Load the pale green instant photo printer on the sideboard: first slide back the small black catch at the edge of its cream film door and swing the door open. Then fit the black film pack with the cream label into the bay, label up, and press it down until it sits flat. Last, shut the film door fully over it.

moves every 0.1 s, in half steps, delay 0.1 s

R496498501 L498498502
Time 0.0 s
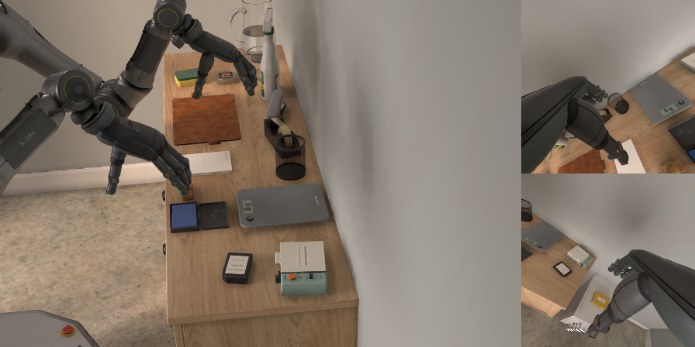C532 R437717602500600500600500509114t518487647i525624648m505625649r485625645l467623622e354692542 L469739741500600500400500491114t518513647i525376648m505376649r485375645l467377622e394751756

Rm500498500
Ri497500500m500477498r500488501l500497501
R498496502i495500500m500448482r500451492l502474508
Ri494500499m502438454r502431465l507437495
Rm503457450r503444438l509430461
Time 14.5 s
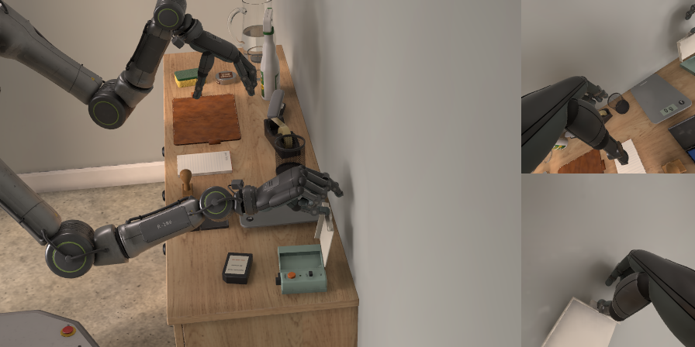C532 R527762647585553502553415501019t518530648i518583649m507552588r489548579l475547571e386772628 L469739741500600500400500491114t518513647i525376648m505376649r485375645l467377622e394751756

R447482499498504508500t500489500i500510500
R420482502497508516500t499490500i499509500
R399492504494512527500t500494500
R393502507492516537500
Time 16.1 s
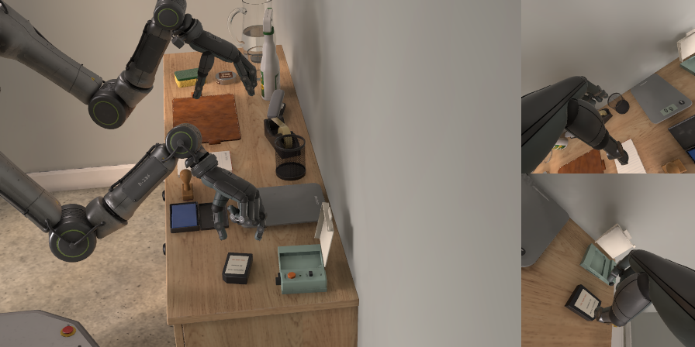C532 R477783649498594467599497485040t518516648i518596649m507552588r489548579l475547571e382776648 L469739741500600500400500491114t518513647i525376648m505376649r485375645l467377622e394751756

hold
hold
hold
hold
hold
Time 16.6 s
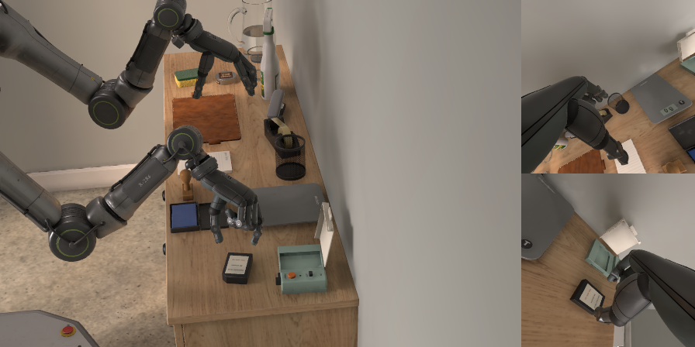C532 R475785649495594466599500484040t518516648i518596649m507552588r489548579l475547571e382776649 L469739741500600500400500491114t518513647i525376648m505376649r485375645l467377622e394751756

hold
R500498502
hold
hold
R498498500
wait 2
R498506500t499497500i500503500
R496516497t499494500i500506500
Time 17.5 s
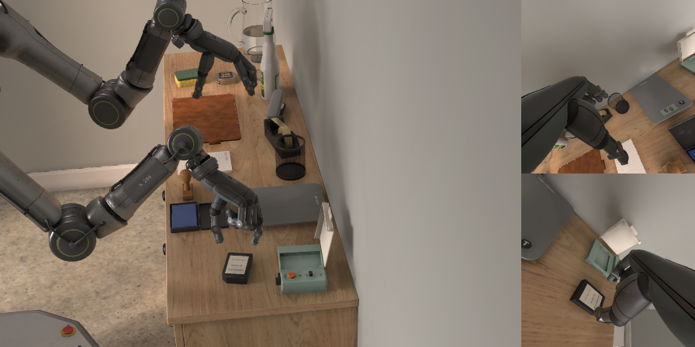C532 R475785649495594466599500484040t518516648i518596649m507552588r489548579l475547571e382776649 L469739741500600500400500491114t518513647i525376648m505376649r485375645l467377622e394751756

R495534495t500495500
R494548491
R494556489
R494554489
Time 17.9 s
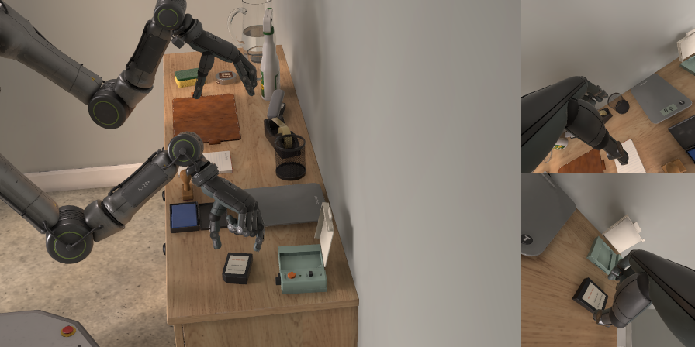C532 R475789649494594466599500484048t518511648i518601649m507552588r489548579l475547571e380778649 L469739741500600500400500491114t518513647i525376648m505376649r485375645l467377622e394751756

R496546489
R496536491
R497524495
R496514497
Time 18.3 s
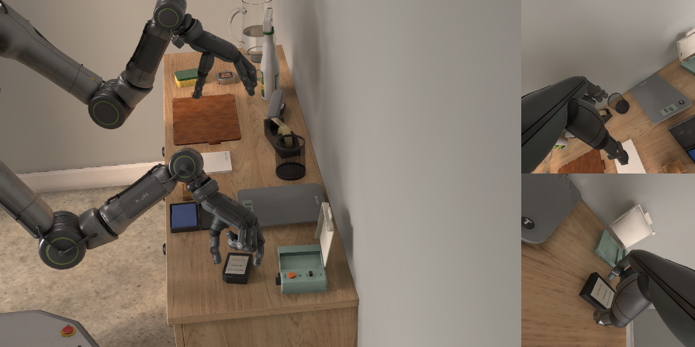C532 R475799646494594466599500484048t518510648i518601649m507552588r489548579l475547571e376780647 L469739741500600500400500491114t518513647i525376648m505376649r485375645l467377622e394751756

hold
hold
hold
hold
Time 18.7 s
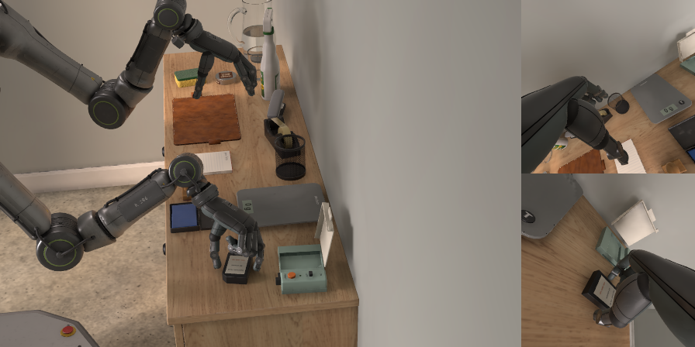C532 R474801646495594467599500484048t518510648i518601649m507552588r489548579l475547571e375781647 L469739741500600500400500491114t518513647i525376648m505376649r485375645l467377622e394751756

Rt500505500i500496500
Rt500509500i500493500
Rt500511500i500490500
Rt500510500i500489500
Rt500503500i500495500
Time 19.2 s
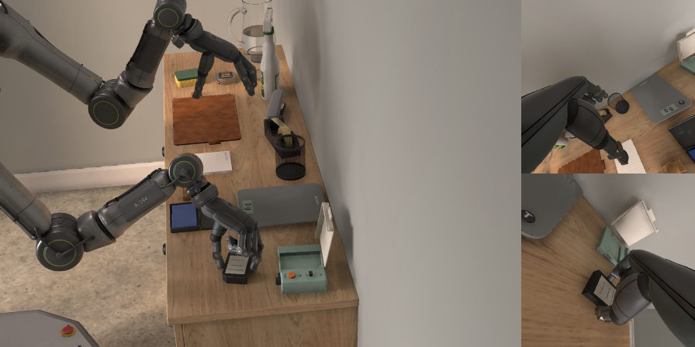C532 R474801646495594466599500484035t518520648i518593649m507552588r489548579l475547571e375781647 L469739741500600500400500491114t518513647i525376648m505376649r485375645l467377622e394751756

Ri501496500l500500499
Rt501510499i502490499m500500497r499500497l500500497
Rt501517497i502483497m500500496
Rt501518497i501482497m500500496r500500496l501500497
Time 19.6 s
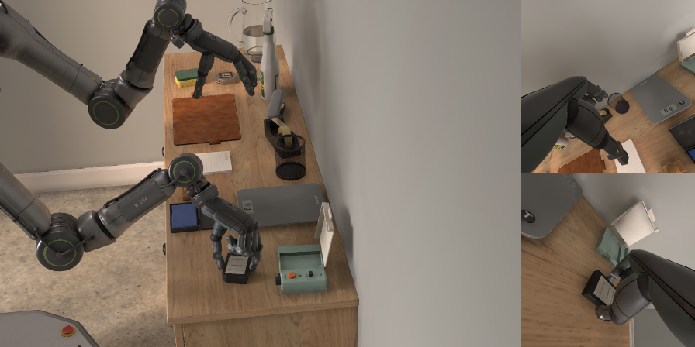C532 R474801646495594466599500484034t518520648i518591649m507552586r488548577l475547569e375781647 L469739741500600500400500491114t518513647i525376648m505376649r485375645l467377622e394751756

Rt501520497i501480497m500500496r500500497l501501497
Rm500500496r500500497l501501497
Rm500500496r500500497l500500497
Rm500500496r500501497l500500497
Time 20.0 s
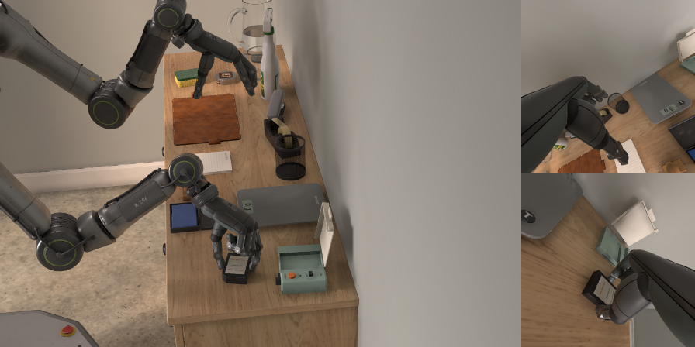C532 R474801646495594466599500484033t518521648i517591649m507552582r488548573l475548566e375781647 L469739741500600500400500491114t518513647i525376648m505376649r485375645l467377622e394751756

Ri503481496m500500496r500501497
Rm501500497r500501497l500501497
R500490502m501501497r500501497
R499480504
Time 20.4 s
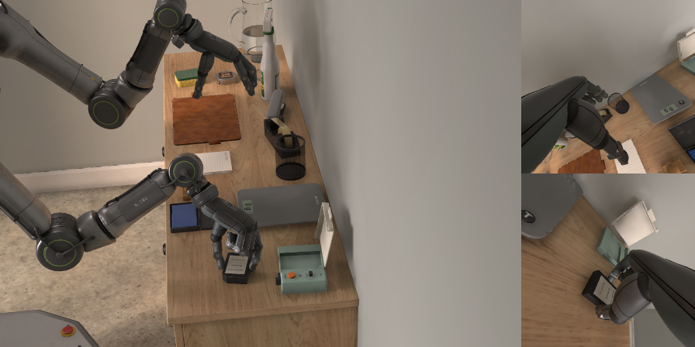C532 R474801646495594467599500484033t518521648i518591649m508552576r489548569l474548562e375781647 L469739741500600500400500491114t518513647i525376648m505376649r485375645l467377622e394751756

R500460508500498500500m500501499r499502499l500501499
R502442513500494500500
R508420512500486500500
R512406511500476500500t502520496r500501499
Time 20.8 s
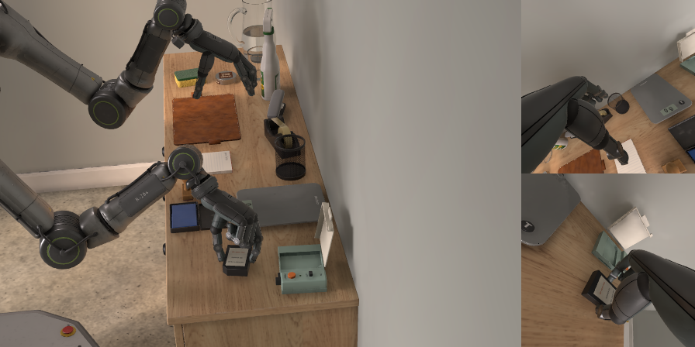C532 R475795647495594466599500486034t518521648i518591649m508553575r488550567l474549561e377780647 L469739741500600500400500491114t518513647i525376648m505376649r485375645l467377622e394751756

R519406506500462500500
R524416503500450500500
R527444499500440500500
R531468496500432500500
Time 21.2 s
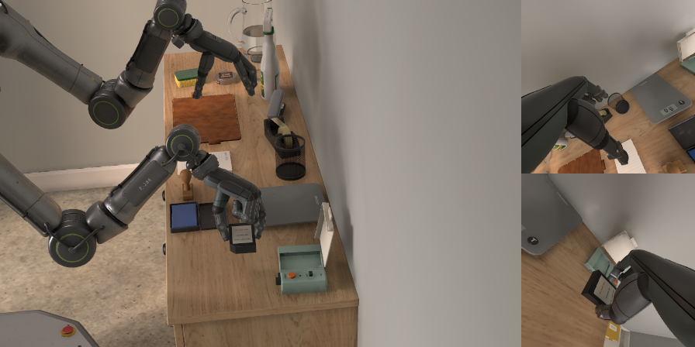C532 R479780648503594466600500508033t518521648i518591649m508553575r488551567l474549560e384775642 L469739741500600500400500491114t518513647i525376648m505376649r485375645l467377622e394751756

R531490496500426500500
R534500495502422500500
R532504494502422500500
R534506493502422498500
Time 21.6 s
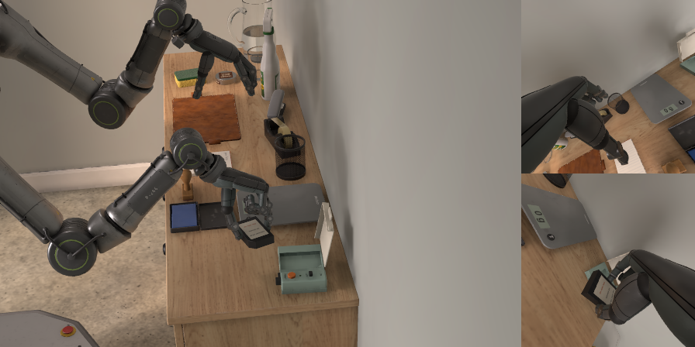C532 R485778648516594469587501549033t518521648i518591649m508553575r488551567l474549560e387771629 L469739741500600500400500491114t518513647i525376648m505376649r485375645l467377622e394751756

R534506493502422498500
R534506493502422498500
R536504493504422501500
R536506493504424501500
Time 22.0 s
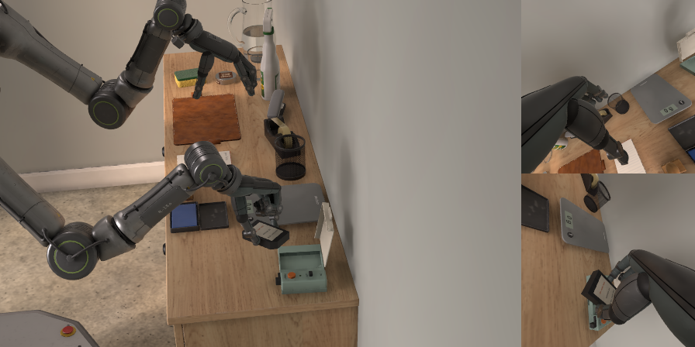C532 R492780647528594479556501583033t518521648i518591649m508553575r488551567l474549560e391764617 L469738741500600500400500491114t518513647i525376648m505376649r485375645l467377622e394751756

R538506493504426499500
R538512493502432498500
R542522496502446498500
R543530499500460500500
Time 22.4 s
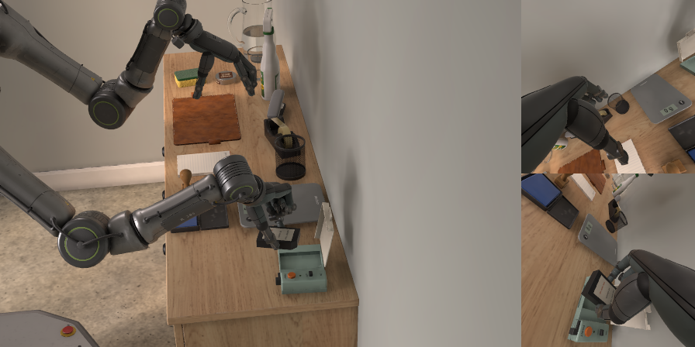C532 R498781646533594492522500598033t518521648i518591649m508553575r488551567l474549560e400754612 L469739741500600500400500491114t518513647i525376648m505376649r485375645l467377622e394751756

R545538501500472500500
R542540502500480500500
R535534501500488500500
R522522502500492498500
